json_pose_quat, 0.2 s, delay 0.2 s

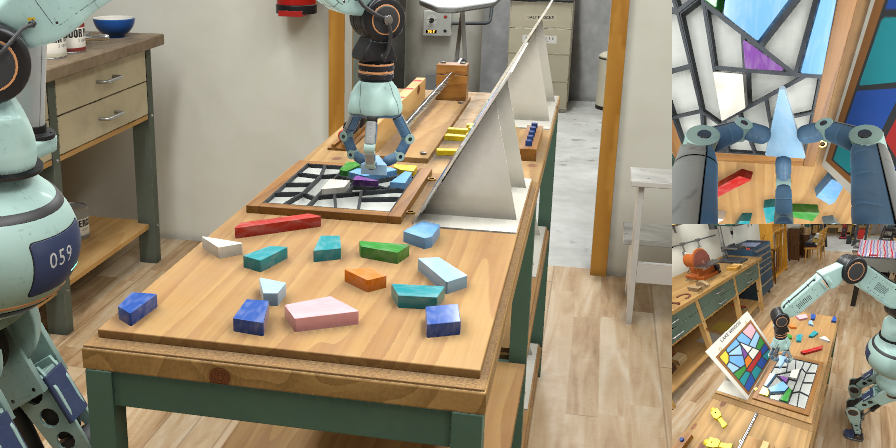R 495 321 80, 0 -1 -100, 90 -43 0, 32, tips 0 -24 132, 21 12 132, -20 11 132. Base. Camera 855 -1368 519, -23 93 -30, 97 25 0
{"arm": {"position": [0.495, 0.321, 0.080], "rotation": [0.003, 0.845, 0.535, -0.004], "gripper": 0.032, "thumb": [0.000, -0.024, 0.132], "index": [0.021, 0.012, 0.132], "middle": [-0.020, 0.011, 0.132]}, "base": [0.000, 0.000, 0.000]}

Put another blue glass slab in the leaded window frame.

{"arm": {"position": [0.489, 0.403, 0.070], "rotation": [0.000, 0.946, 0.325, 0.000], "gripper": 0.017, "thumb": [0.000, -0.015, 0.126], "index": [0.008, 0.004, 0.123], "middle": [-0.008, 0.005, 0.124]}}
